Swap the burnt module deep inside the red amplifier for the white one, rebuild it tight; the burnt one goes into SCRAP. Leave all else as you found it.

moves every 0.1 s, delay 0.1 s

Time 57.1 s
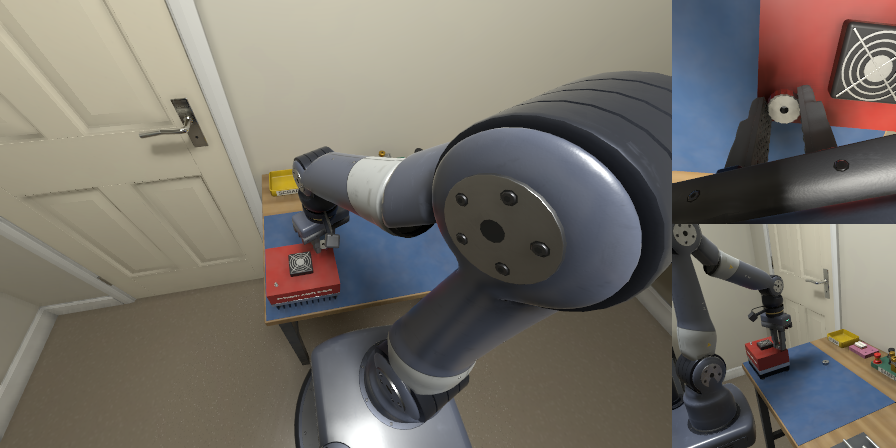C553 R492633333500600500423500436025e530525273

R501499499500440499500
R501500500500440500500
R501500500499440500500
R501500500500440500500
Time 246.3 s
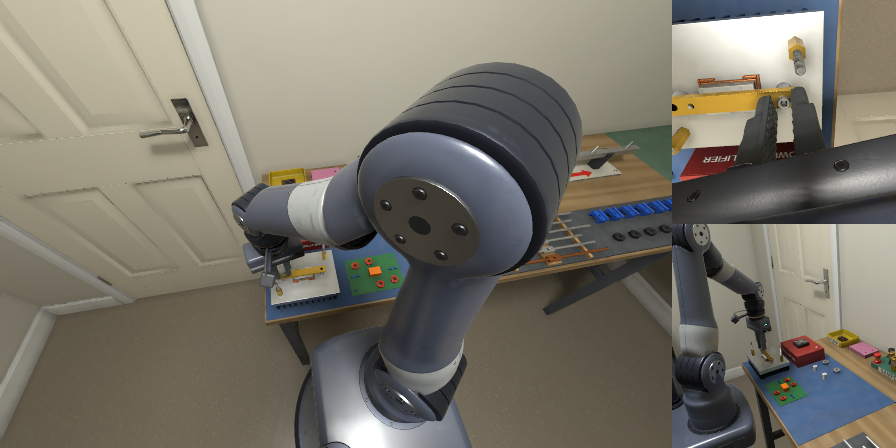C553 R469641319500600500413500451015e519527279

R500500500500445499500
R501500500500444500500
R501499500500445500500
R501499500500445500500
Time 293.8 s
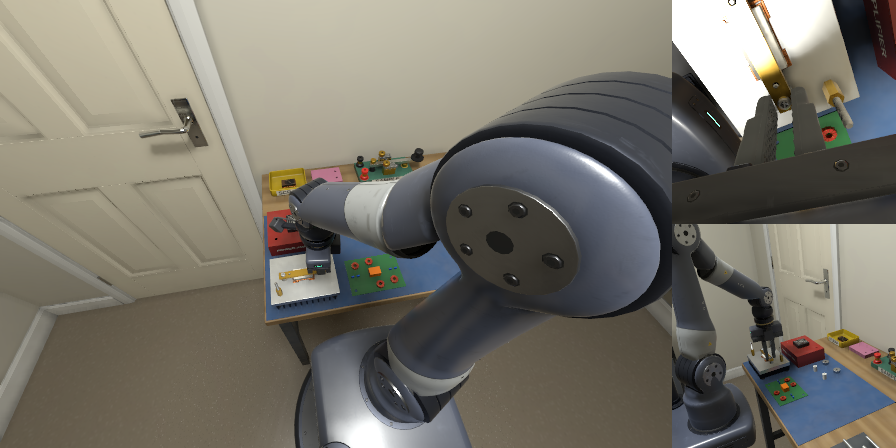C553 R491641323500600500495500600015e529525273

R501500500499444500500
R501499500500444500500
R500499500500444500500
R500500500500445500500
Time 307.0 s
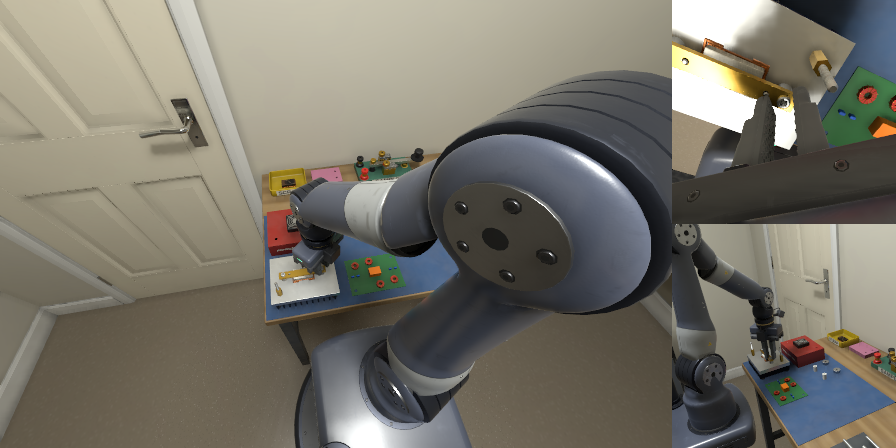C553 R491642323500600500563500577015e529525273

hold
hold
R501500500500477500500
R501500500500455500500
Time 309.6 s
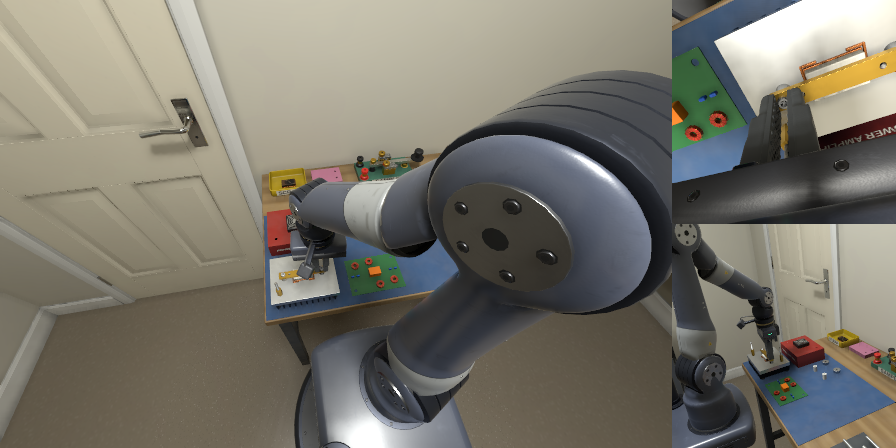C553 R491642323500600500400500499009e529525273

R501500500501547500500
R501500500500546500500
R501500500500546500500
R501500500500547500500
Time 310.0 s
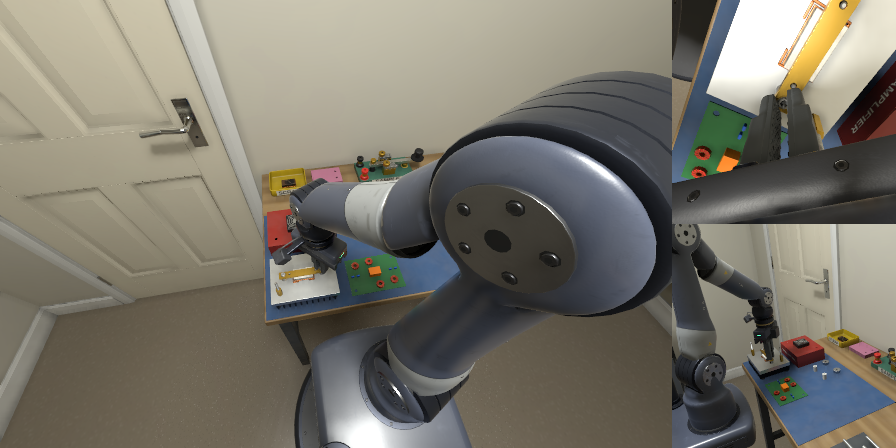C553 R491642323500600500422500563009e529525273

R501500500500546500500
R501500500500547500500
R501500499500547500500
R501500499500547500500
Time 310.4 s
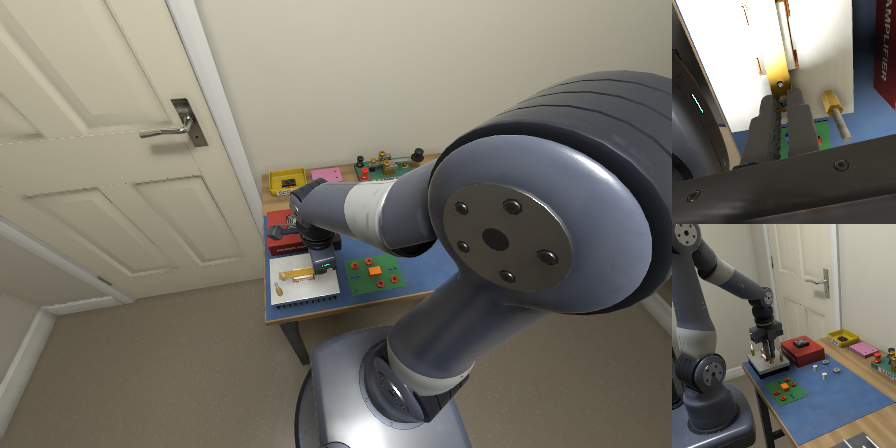C553 R491642323500600500481500598009e529525273

R501500499500544500510
R501500499500527500506
hold
R500499500
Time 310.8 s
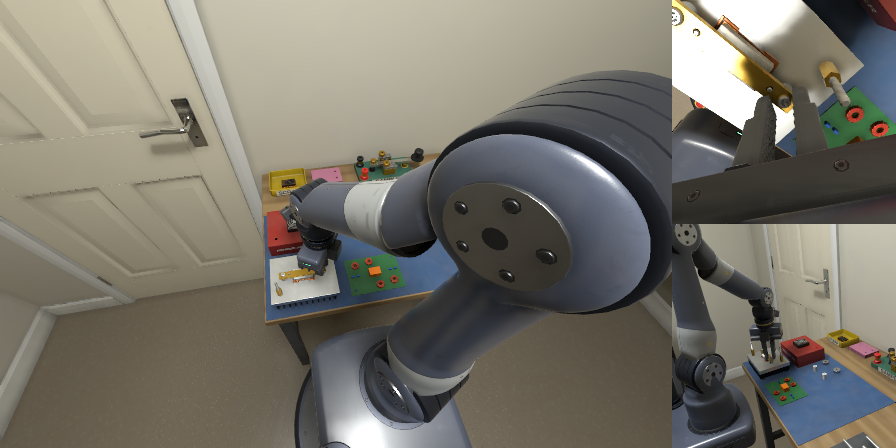C553 R491642323500600499538500593019e529525273

R500499500501500500500
hold
hold
hold
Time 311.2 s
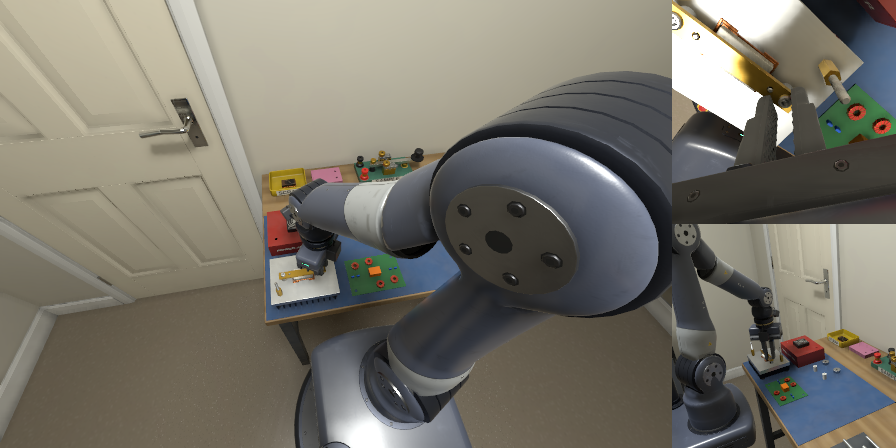C553 R491642323500600500539500592015e529525273

R501500500500478500500
R501500501499457500500
R500499501499449500500
R500499500500449500500
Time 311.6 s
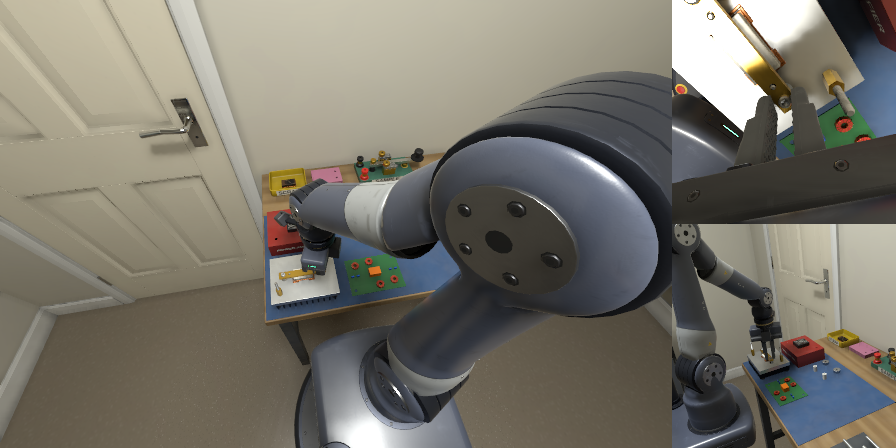C553 R491642323500600500508500600015e529525273

R500500499500449500500
R501500500500449500500
R501500501500449500500
R501499500500449500500
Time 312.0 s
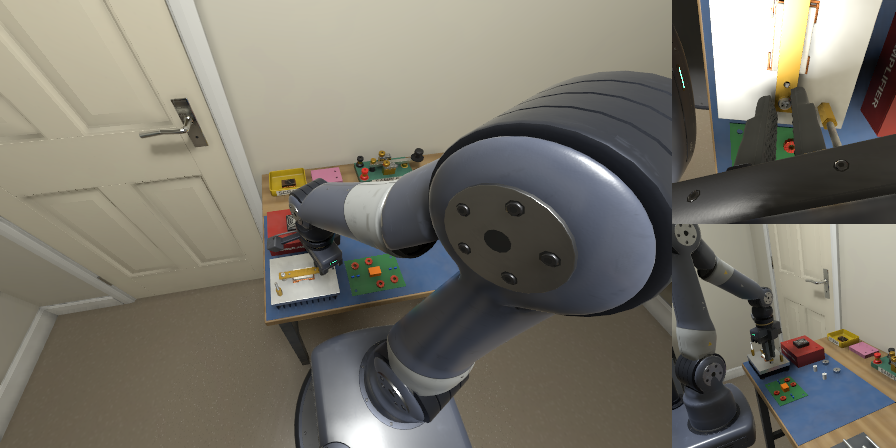C553 R491642323500600500444500583015e529525273

R500499500499449500500
R500500500499449499500
R500500500500449500500
R501500500500448500500
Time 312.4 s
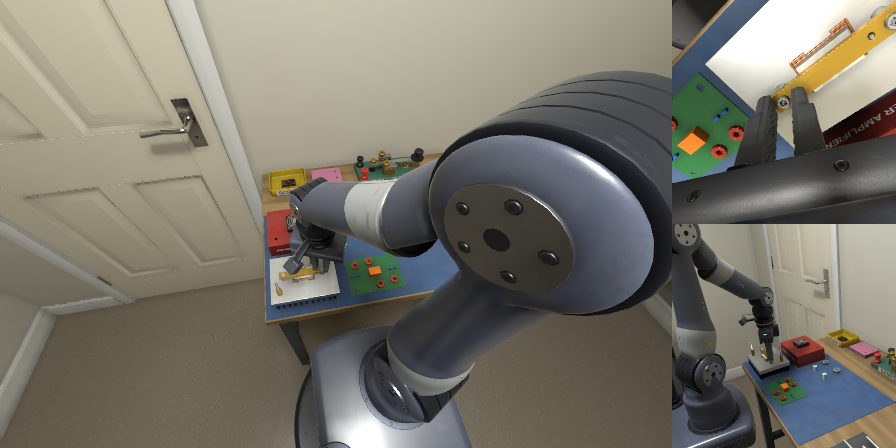C553 R491642323500600500402500521015e529525273

R501500500500449500500
R501500500500448500500
R501499500500448500500
R500499500500448500500
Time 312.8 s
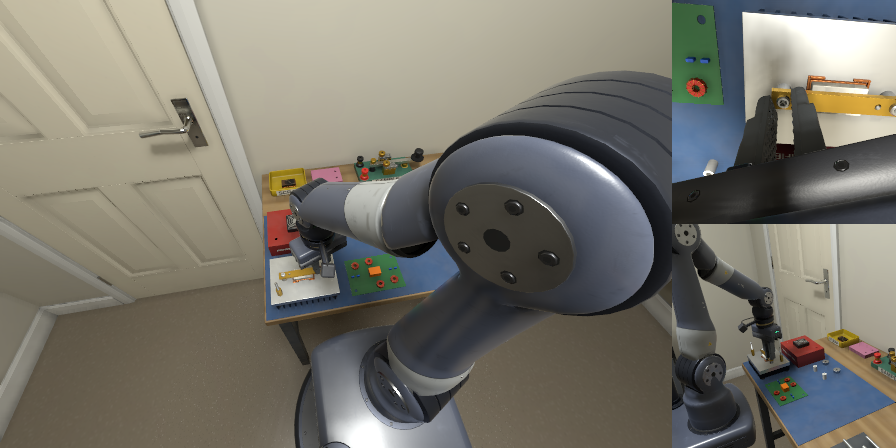C553 R491642323500600500421500439015e529525273

R500500500500448499500
R501500500500449499500
R501500500500449500500
R501500500500448500500
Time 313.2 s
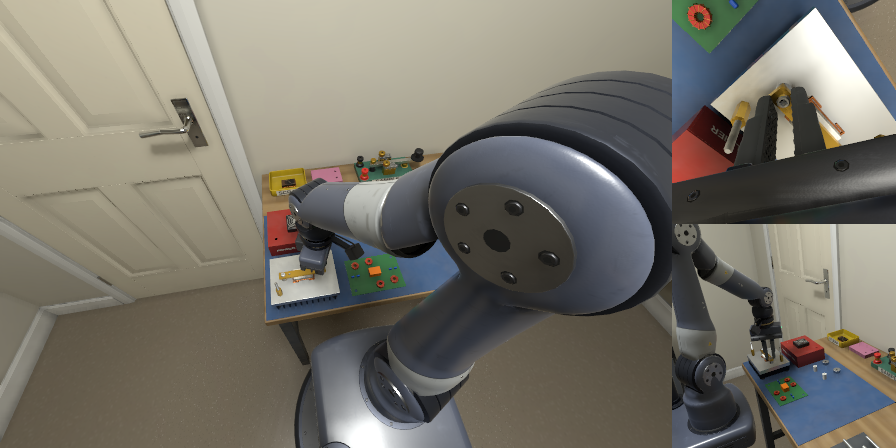C553 R491642323500600500486500401015e529525273

R500500500500448500500
R500499500500452500500
R501500500500470500500
R501501500
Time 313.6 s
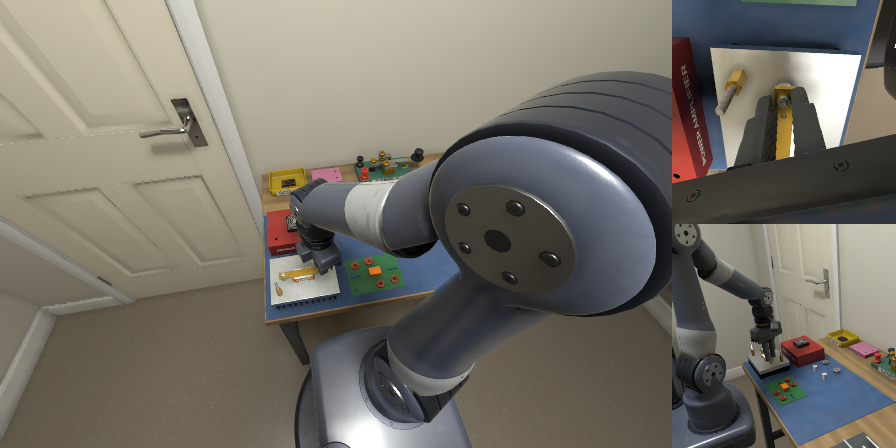C553 R491642323500600500557500418015e529525273

hold
hold
R500500499500500500485
hold
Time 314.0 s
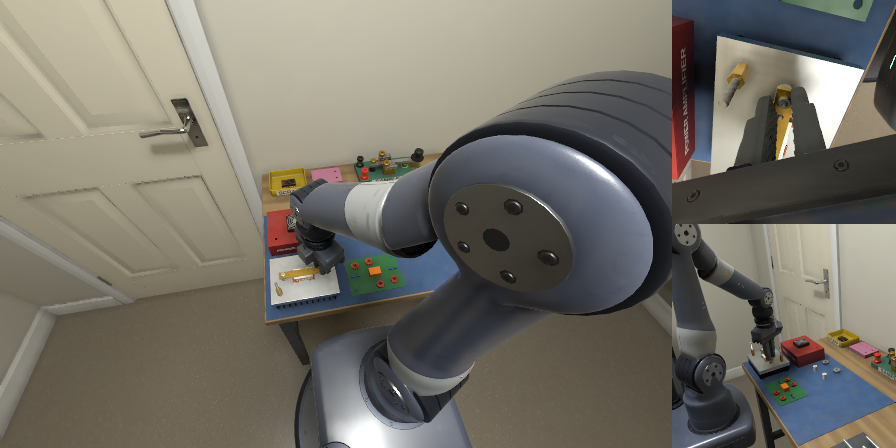C553 R491642323500600500565500424015e529525273

R501500500
hold
hold
hold
R501500500500506500500
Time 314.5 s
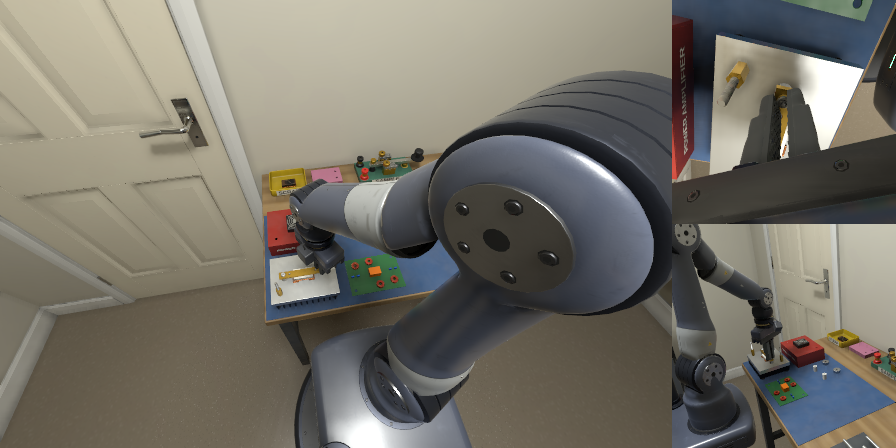C553 R491642323500600500565500424009e529525273

R500500500500512500500
R500500500500517500500
R500500500500521500500
R500500500500523500500
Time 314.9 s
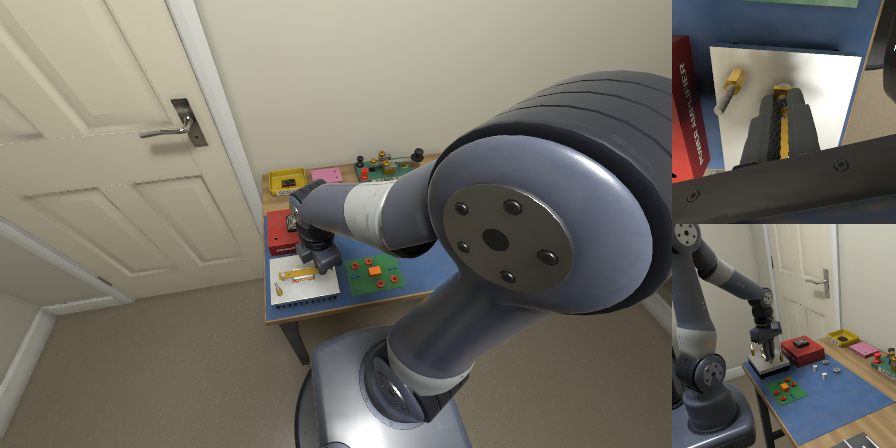C553 R491642323500600500549500413009e529525273

R500500500500524500500
R500500500500523500500
R500500500500522500500
R501500500500517501500
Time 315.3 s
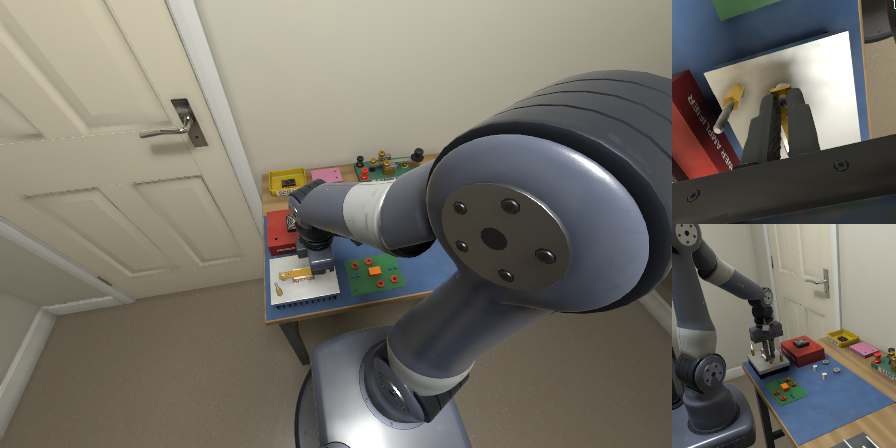C553 R491642323500600500520500402009e529525274

R501500500500511501500
R501500500500508500500
R501500500500508499500
R501500500500508500500
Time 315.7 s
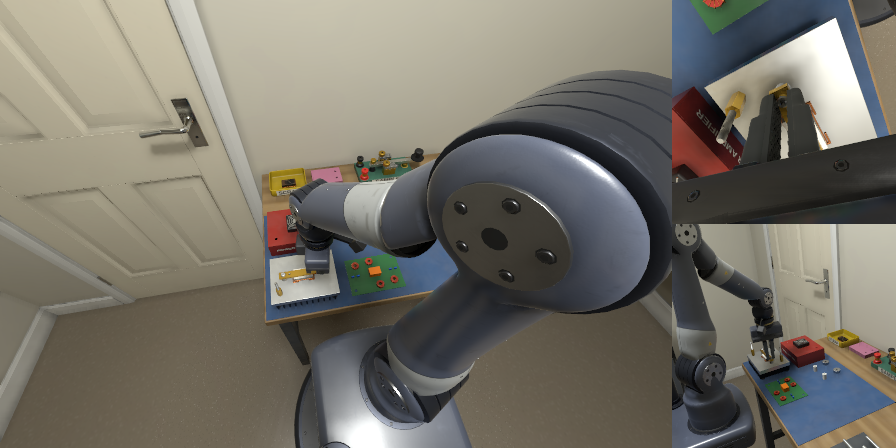C553 R491642323500600500499500400009e529525273

R501500500500509500500
R501500500500514500500
R501500500500519500500
R501500500500496500500
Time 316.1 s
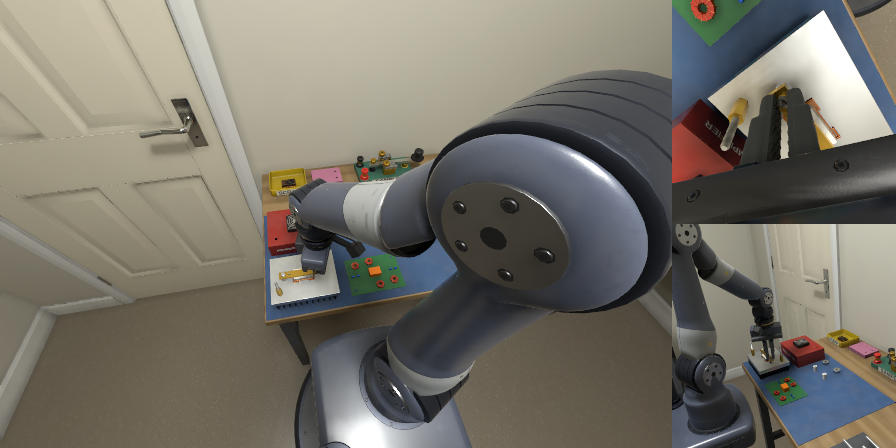C553 R491642323500600500481500402009e529525274

hold
hold
hold
hold
R500500500500506500500
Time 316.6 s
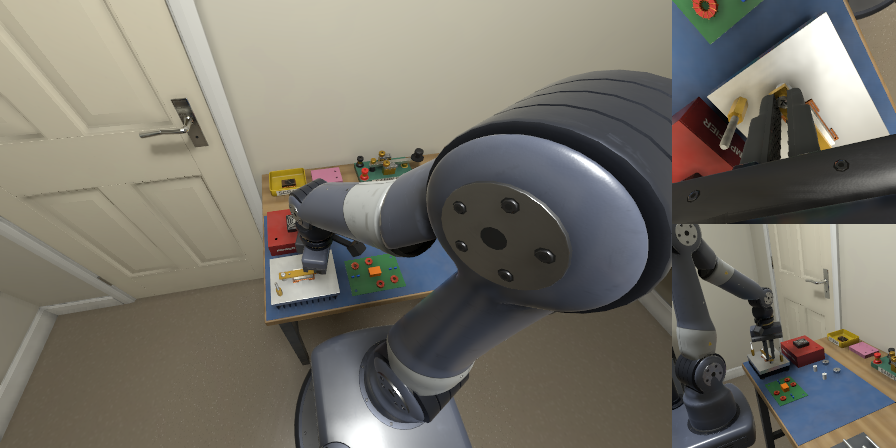C553 R491642323500600500488500401009e529525274

R501500500500512500500
R501500500500510500500
hold
hold
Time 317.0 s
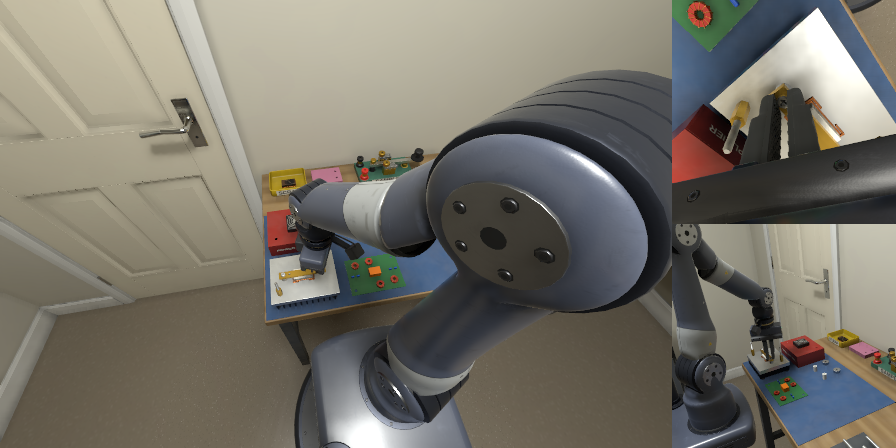C553 R491642323500600500478500402009e529525274

R500500500500500500510
R500500500500500500507
hold
hold
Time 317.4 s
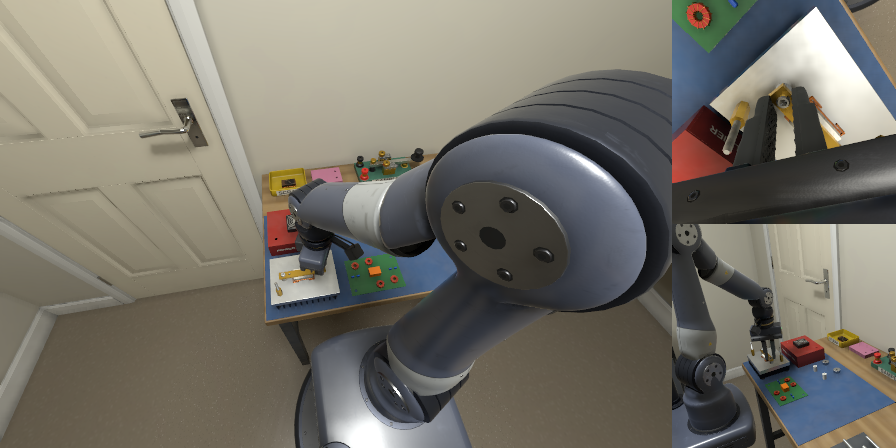C553 R491642323500600500477500403016e529525274

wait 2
R501488500
R501476500
R501470500500502501500
R503470500500506500528
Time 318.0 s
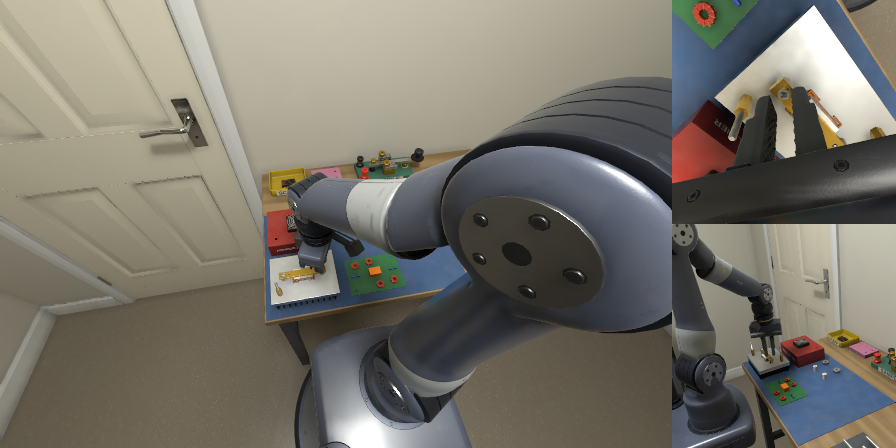C553 R491637323500600500477500403016e531525270

R514483501500520500500
R526498503500533500500
R537512505500537500500
R542520505500534500500
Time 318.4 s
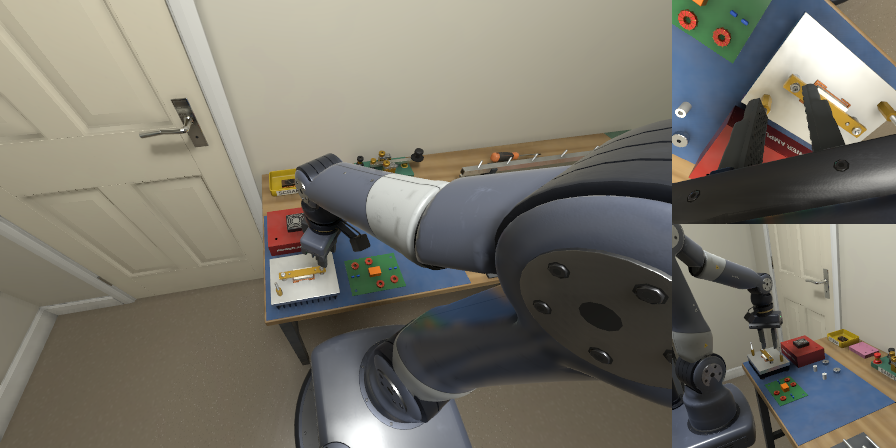C553 R497630324500600500451500413036e536525264

R543524505500531500500
R542526505500530500500
R538527505500530500500
R533526504500530499500
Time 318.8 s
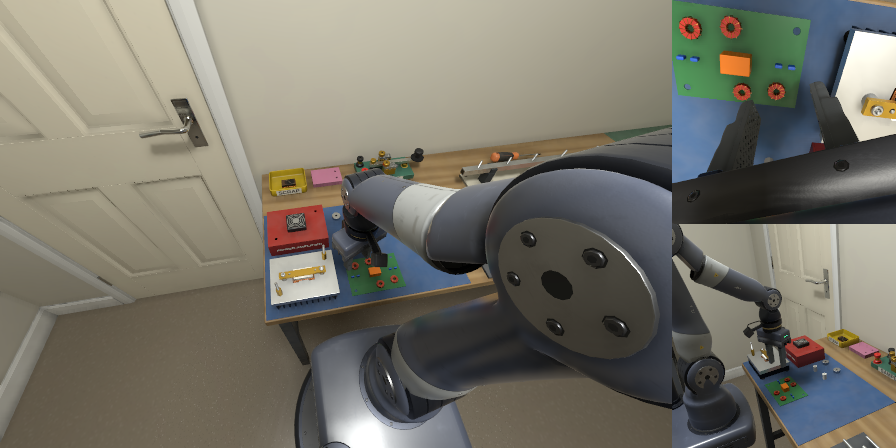C553 R515639327499600500415499447044e534525265

R522521503500523499500
R512516502500515500500
R505508501
hold
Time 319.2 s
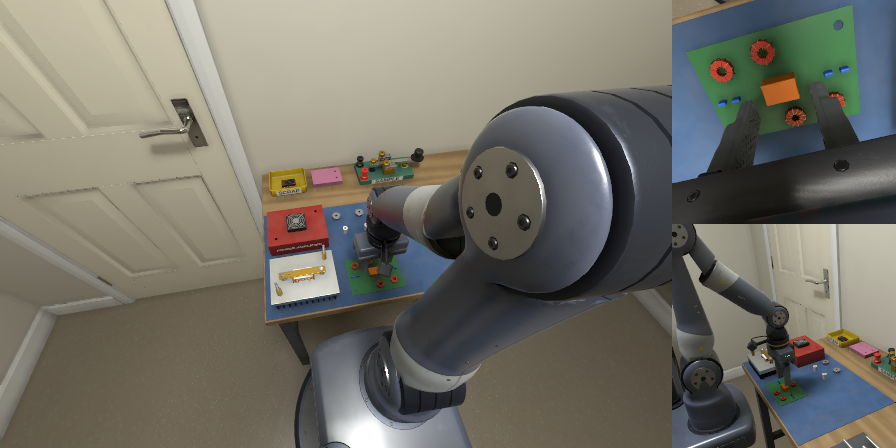C553 R524648328499600500403499477044e533525274

R501500499500500499500
hold
hold
R500506500
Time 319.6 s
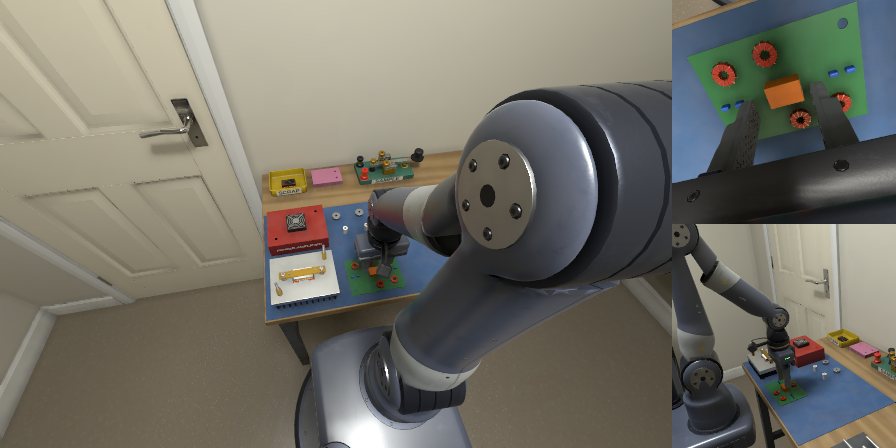C553 R525650328500600500402500481044e533525274

R500512500
R500513500
R500511500
R500507500
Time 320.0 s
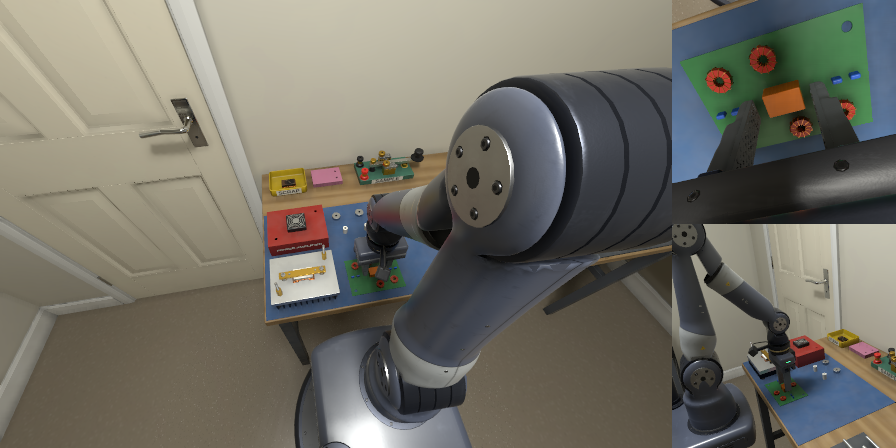C553 R525654328500600499402500481044e532526279

hold
hold
R501500500501500500477
hold
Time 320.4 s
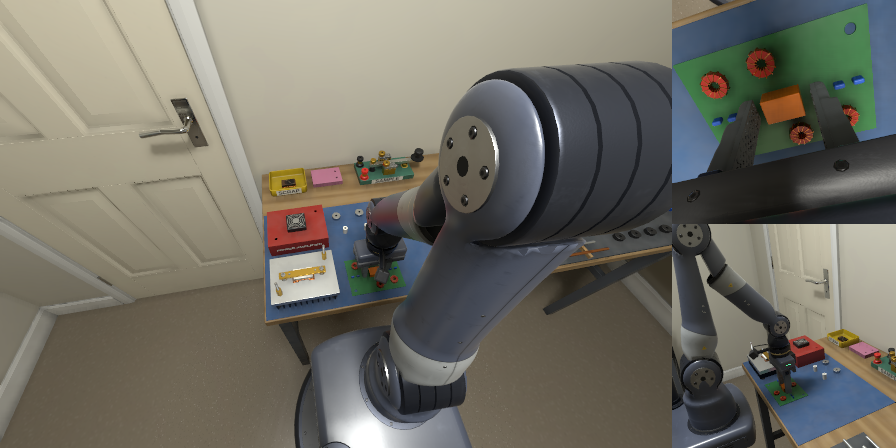C553 R525655328500600500402500480044e532526281

hold
hold
hold
hold
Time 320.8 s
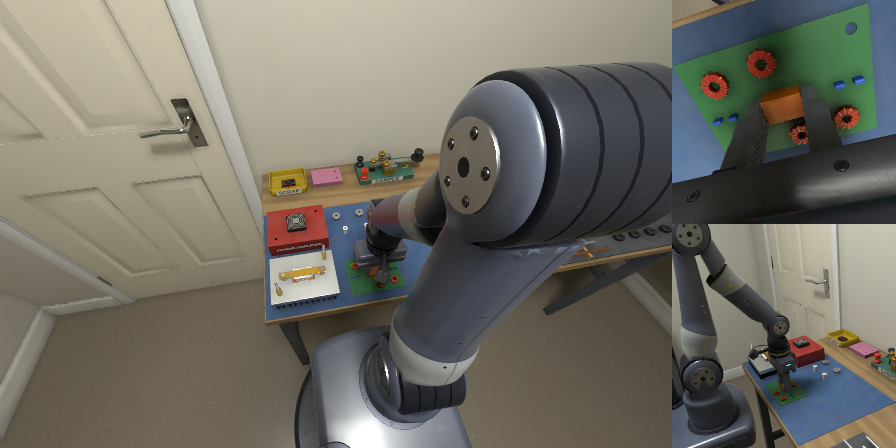C553 R525656328500600500402500480029e532526281

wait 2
R500487499
R499472499
R496460499
R490454499
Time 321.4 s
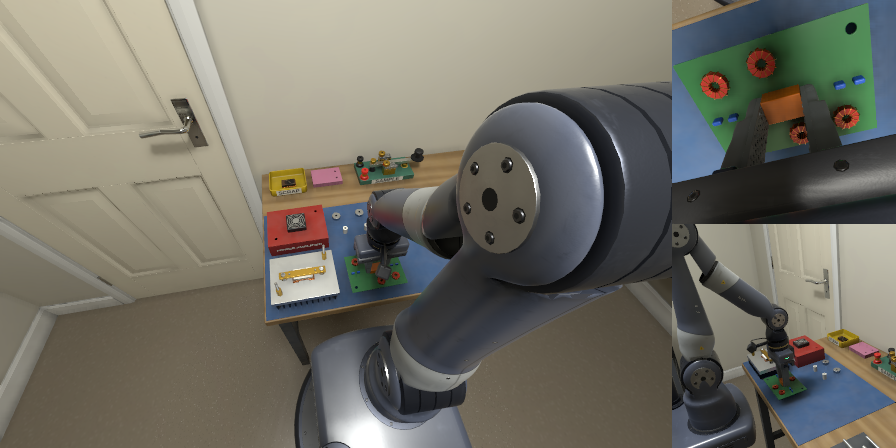C553 R525648328500600501402500480029e533525274

R481453497
R472458496499501500500
R463466495
R456475495
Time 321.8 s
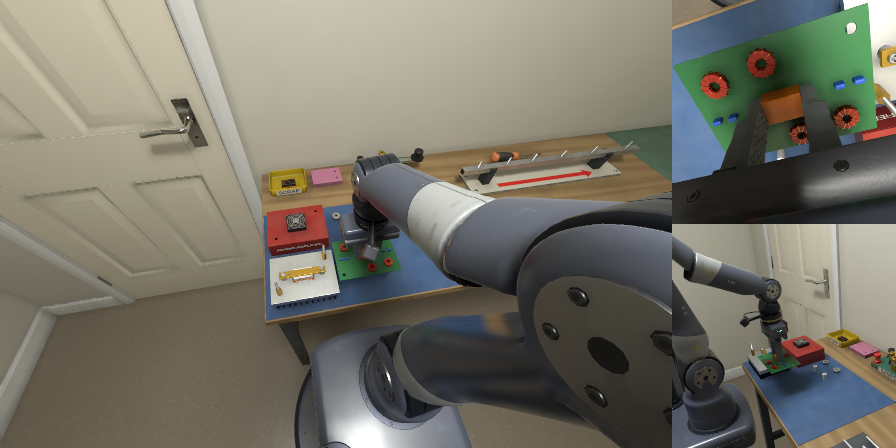C553 R515628326501600500402501481029e536526258

R451485494500500501500
R449493494
R450501494
R453507494
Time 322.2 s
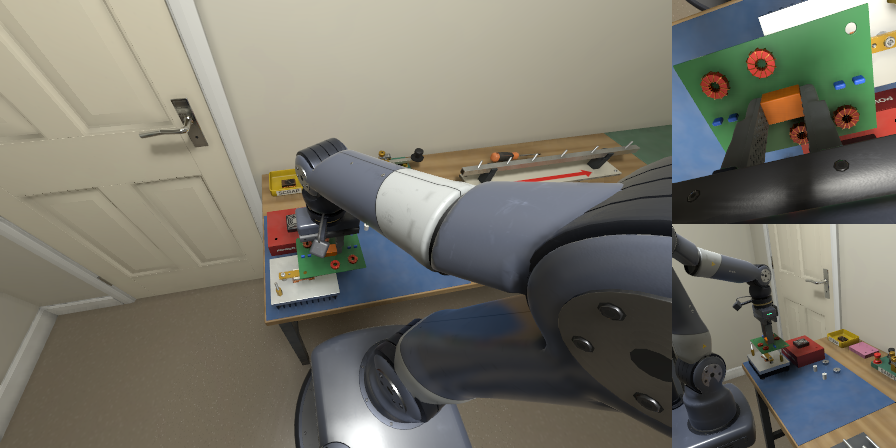C553 R494622323501600500402501481029e538525260

R464512496
R477515498
R489513499
R496510499
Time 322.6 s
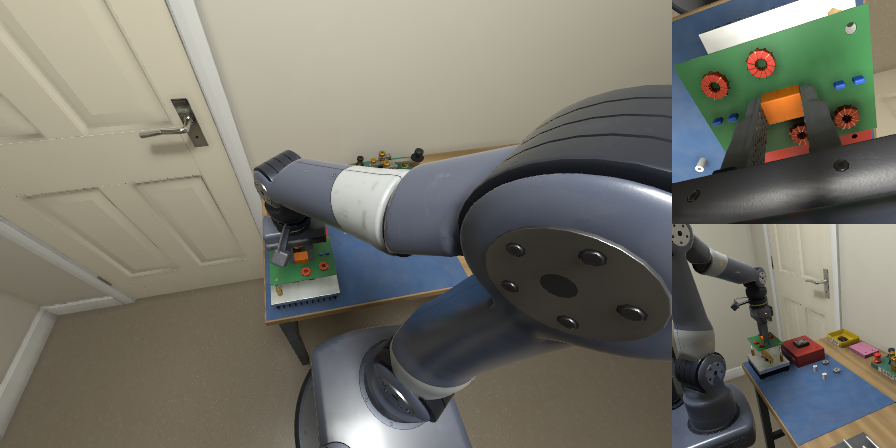C553 R480628321500600500402500481029e532525269

R500505500
hold
hold
hold
R501501500
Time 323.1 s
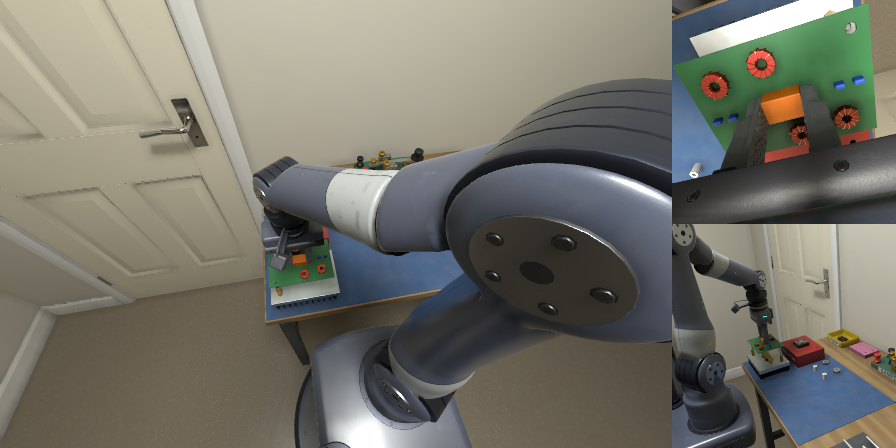C553 R480630321500600500402500481029e531525270

R502502500
R501503500
R501504500
R501505500
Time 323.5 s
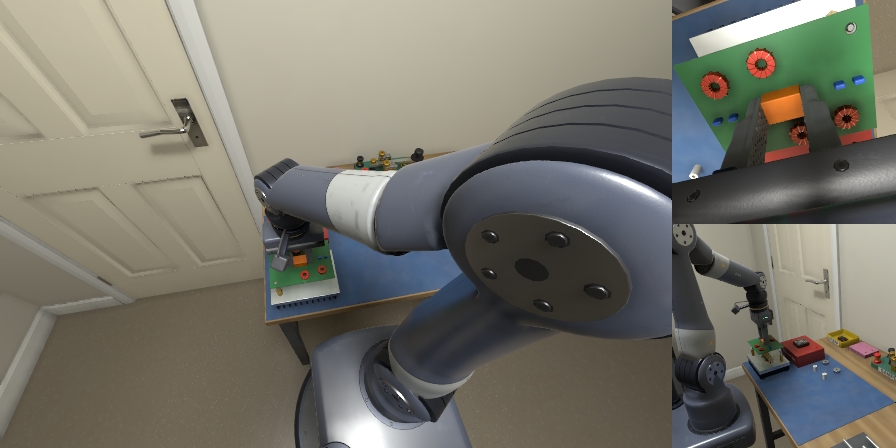C553 R480631321500600500402500481029e530525271

R501505500
R500505500
R500505500
R501505500
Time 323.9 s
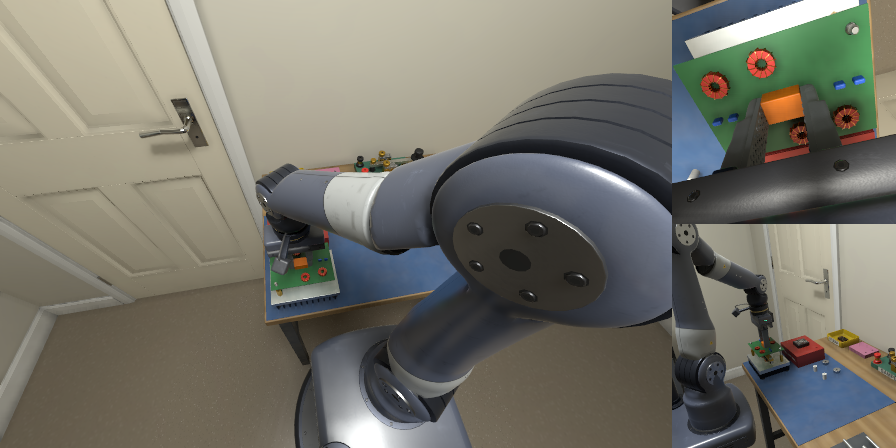C553 R480633321500600500402500481029e529525272

R501505500
R501505500
R500505500
R500505500
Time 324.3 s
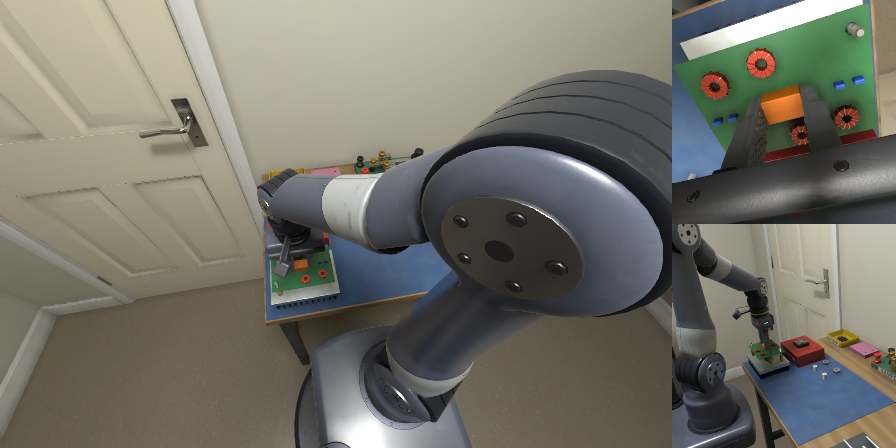C553 R480636321500600500402500481029e528525273

R501505500
R501505500
R501505500
R501505500
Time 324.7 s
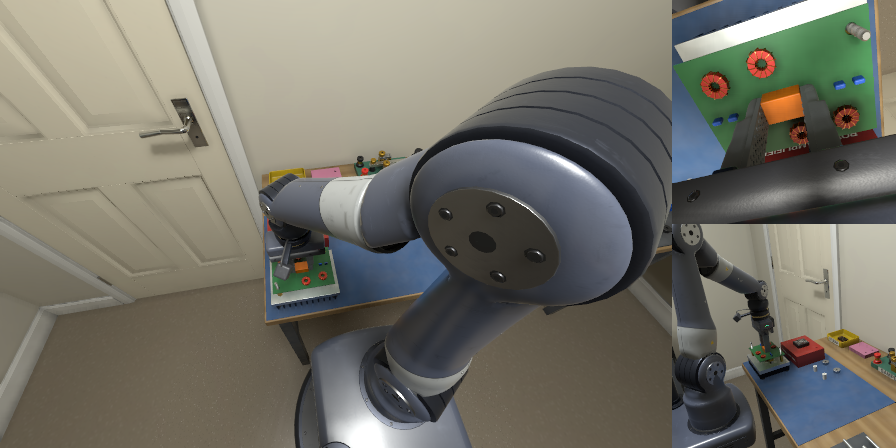C553 R480638321500600500402500481029e527526274

R501505500
R501499500
hold
hold
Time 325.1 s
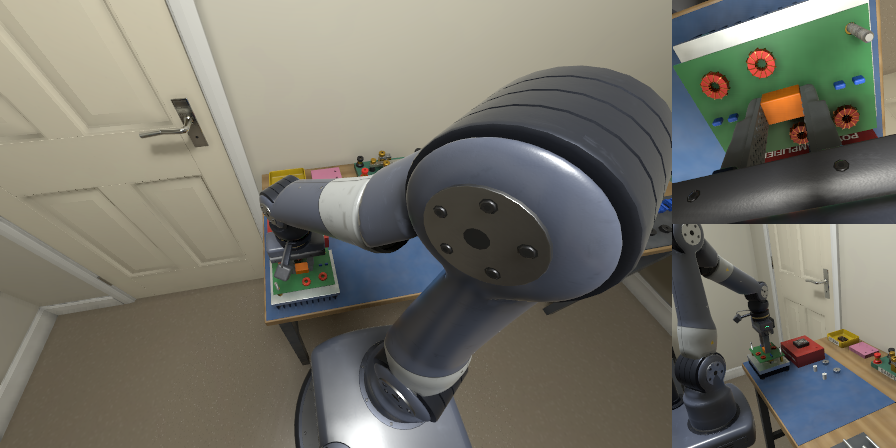C553 R480639321500600500402500481029e526526275

R500500500
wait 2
R501500500500500500510
R501500500500500500508
hold
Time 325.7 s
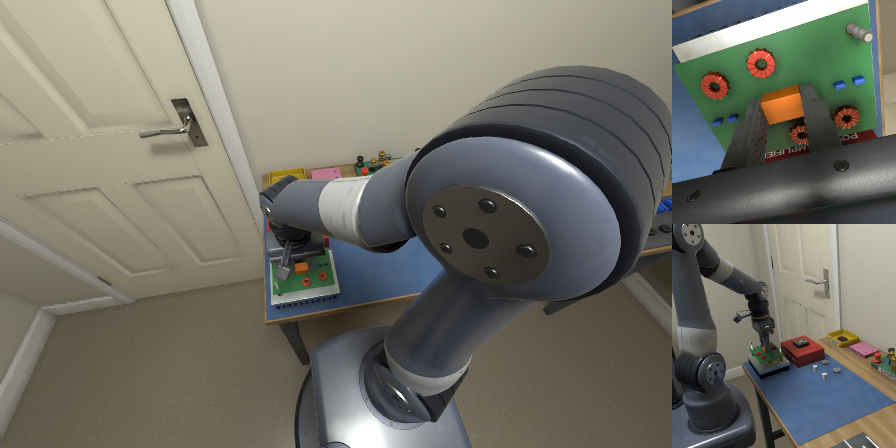C553 R480639321500600500402500481029e526526275

hold
hold
hold
R501488500
R501478501
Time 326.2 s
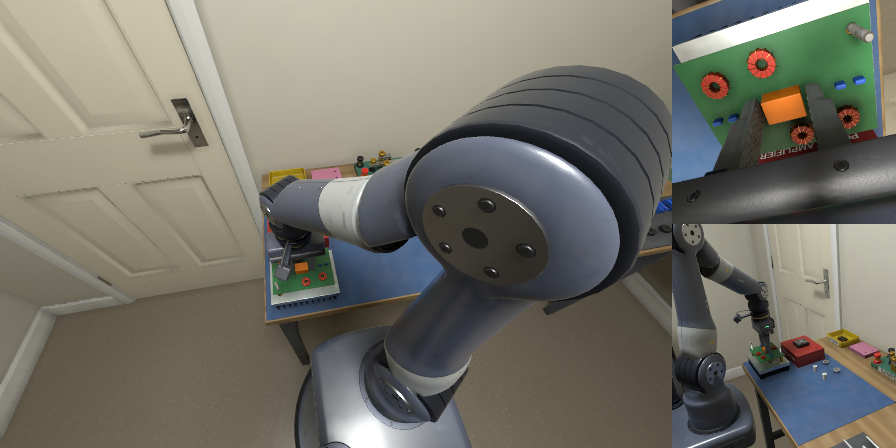C553 R480639321500600500402500481037e526526275

R505476506
R511481514500500500491
R519488526
R525495536
